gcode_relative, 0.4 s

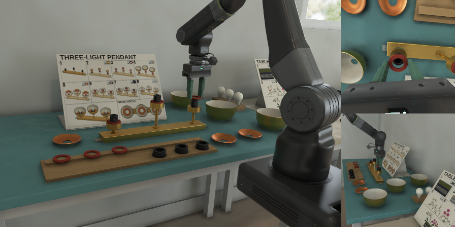R 546 38 139, 0 0 -100, -17 99 0, 46. Base. Camera -441 705 416, 83 -47 -29, -48 -88 6

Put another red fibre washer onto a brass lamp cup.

G91 G1 X0.1 Y-0.7 Z-12.1 A0.0 B0.0 C0.0 S43.7
